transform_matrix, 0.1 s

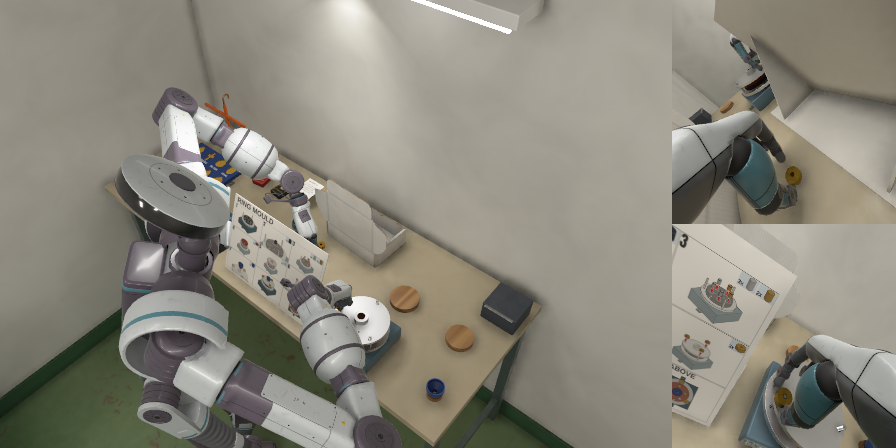R 401 126 936, 0 1 -100, 77 64 1, 12, tips 7 35 154, 38 79 155, 9 55 87. L 315 476 845, 0 0 -100, -42 91 0, 25, tips 21 -26 153, 22 -89 155, 9 -54 93. Base. Camera 388 -939 2440, 2 69 -72, 100 -7 -4
right matrix: -0.639 0.769 0.001 0.401 0.769 0.639 0.013 0.126 0.010 0.009 -1.000 0.936; gripper: 0.012; thumb: 0.007 0.035 0.154; index: 0.038 0.079 0.155; middle: 0.009 0.055 0.087
left matrix: -0.906 -0.423 -0.002 0.315 -0.423 0.906 0.001 0.476 0.001 0.001 -1.000 0.845; gripper: 0.025; thumb: 0.021 -0.026 0.153; index: 0.022 -0.089 0.155; middle: 0.009 -0.054 0.093
base: 0.000 0.000 0.000

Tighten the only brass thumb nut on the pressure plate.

right matrix: -0.639 0.769 0.002 0.402 0.769 0.639 0.013 0.126 0.009 0.010 -1.000 0.935; gripper: 0.000; thumb: 0.006 0.046 0.153; index: 0.040 0.070 0.153; middle: 0.009 0.055 0.086
left matrix: -0.906 -0.423 -0.002 0.315 -0.423 0.906 0.001 0.476 0.002 0.001 -1.000 0.845; thumb: 0.021 -0.027 0.153; index: 0.022 -0.090 0.155
